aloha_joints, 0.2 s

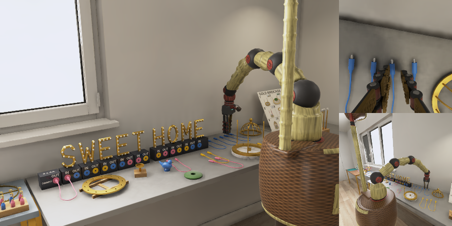R joints 20 59 17 52 2 49 -32, 777 -260 44, 5 1 -100, 20 -98 0, 22. Torso joints 244. Base. Camera -809 1232 671, 82 -53 -22, -55 -83 -3
[0.346, 1.024, 0.297, 0.906, 0.036, 0.860, -0.567, 0.17, 0.244, 0.000, 0.000, 0.000]

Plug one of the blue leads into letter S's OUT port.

[0.341, 1.019, 0.315, 0.924, 0.036, 0.830, -0.562, 0.17, 0.244, 0.000, 0.000, 0.000]
